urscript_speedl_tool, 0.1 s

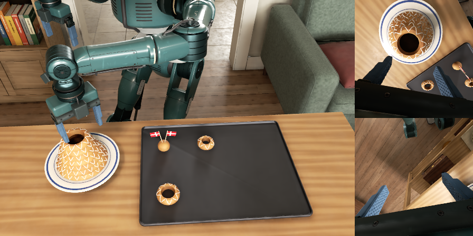R -394 563 924, 0 100 0, 86 0 -52, 110. L -249 600 538, 0 100 -1, 78 1 63, 86. Base. Camera 802, 0 72 69, 100 0 0

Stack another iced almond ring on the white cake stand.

speedl(in_tool([0.000, 0.000, 0.000, 0.00, 0.00, 0.00]), a=5) # right
rq_move(0) # right
speedl(in_tool([-0.192, 0.115, 0.102, 0.00, 0.00, 0.00]), a=5) # left
rq_move(56) # left
set_base([0.000, 0.000, 0.00])
